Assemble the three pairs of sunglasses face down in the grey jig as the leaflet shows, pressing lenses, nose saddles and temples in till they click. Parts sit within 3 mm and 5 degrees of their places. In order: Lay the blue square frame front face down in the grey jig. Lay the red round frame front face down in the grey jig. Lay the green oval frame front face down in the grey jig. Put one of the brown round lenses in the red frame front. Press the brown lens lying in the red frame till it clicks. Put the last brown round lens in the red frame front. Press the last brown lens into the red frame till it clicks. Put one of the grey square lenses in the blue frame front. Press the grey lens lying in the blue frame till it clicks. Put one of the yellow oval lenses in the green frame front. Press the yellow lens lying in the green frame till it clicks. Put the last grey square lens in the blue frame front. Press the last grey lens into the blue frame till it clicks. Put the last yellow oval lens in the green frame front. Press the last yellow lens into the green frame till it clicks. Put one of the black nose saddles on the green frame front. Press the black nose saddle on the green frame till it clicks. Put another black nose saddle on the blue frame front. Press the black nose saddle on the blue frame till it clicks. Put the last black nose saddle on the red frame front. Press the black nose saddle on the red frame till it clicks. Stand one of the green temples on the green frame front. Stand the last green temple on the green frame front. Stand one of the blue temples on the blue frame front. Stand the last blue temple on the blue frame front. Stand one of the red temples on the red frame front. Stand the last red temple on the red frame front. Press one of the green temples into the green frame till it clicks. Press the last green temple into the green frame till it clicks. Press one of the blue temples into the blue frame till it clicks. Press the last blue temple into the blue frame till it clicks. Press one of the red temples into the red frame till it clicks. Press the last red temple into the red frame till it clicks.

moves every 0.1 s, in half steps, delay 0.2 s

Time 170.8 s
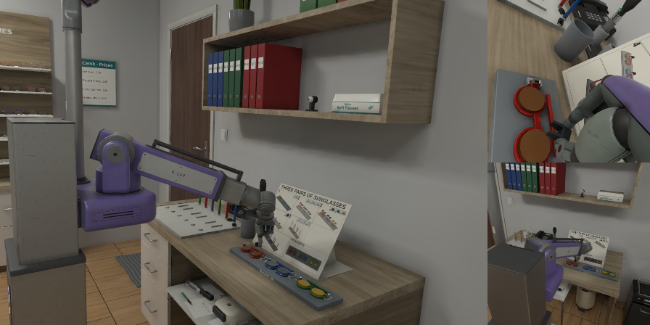C509 R525638602500600502502498600000t514537622i516564622m507533570r492529564l483531556e505580569

R570498395498476500500
R569500393498474500500
R564502394498474500500
R565506392496474501500
R563508392496474501500
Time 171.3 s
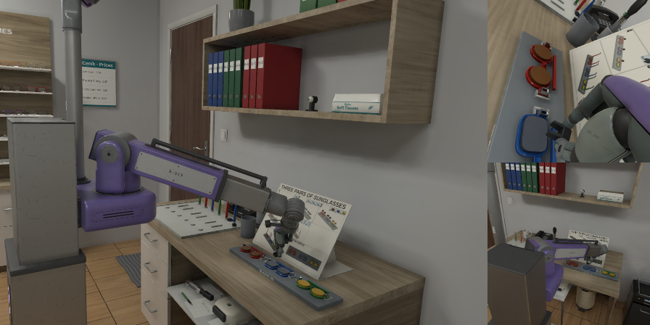C509 R542638577500600503482497598000t514537622i516564622m507533570r492529564l483531556e527581549

R563512392498472502500t502509497i501492499
R560512393498472500500
R560514395498472500500
R555512402496474501500
R545510421496478501500
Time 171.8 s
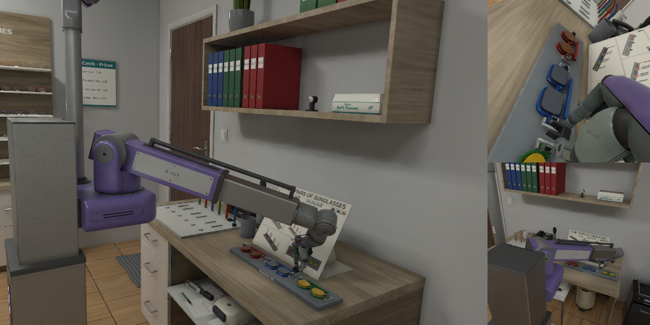C509 R557640551499600503460497592000t515538622i516565623m507533570r492529564l483531556e547584529

R530506447496484501500
R515502472498492500500
hold
hold
hold
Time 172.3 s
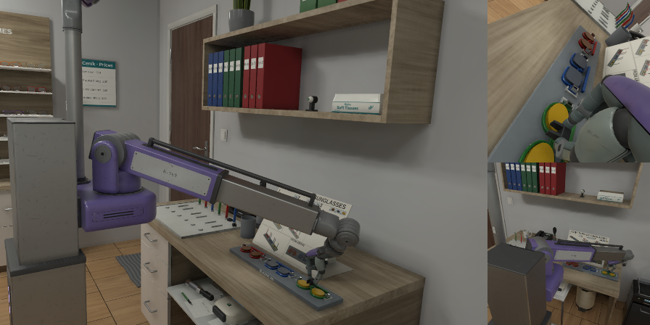C509 R563642539499600502450497587000t515538622i516565623m507533570r492529564l483531556e557586520

hold
hold
R498500502
R497500504
hold
hold
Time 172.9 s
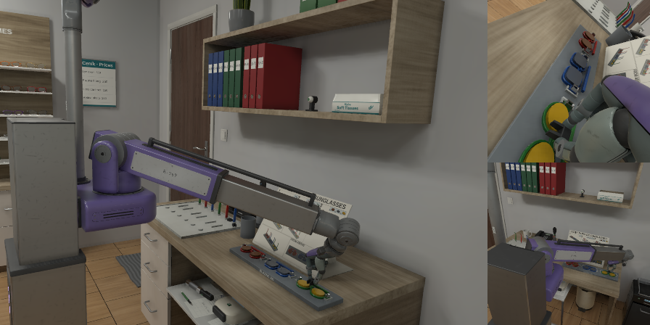C509 R563642539499600502450498587000t515538622i516565623m507533570r492529564l483531556e557586520

hold
R498506498500500498500
R498514498
R498514498500500498500
hold
hold
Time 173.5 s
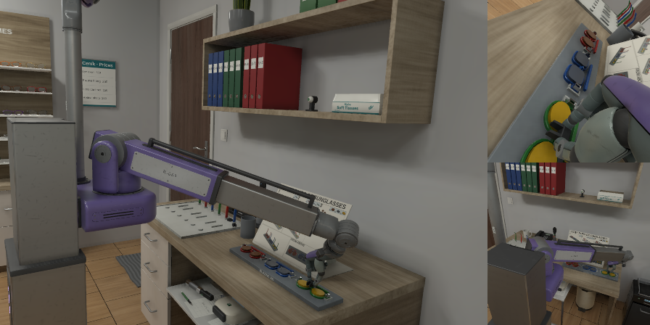C509 R563644539500600502450498587000t515538622i516565623m507533570r492529564l483531556e557588520

hold
R500500500t500505498i500496499r500500499
Rt500499500i500499500r500500501
R500502500i500501500r499500500
Rr500500499
Rt501500500i500501500r500500499
R498496500t500499500i500501500
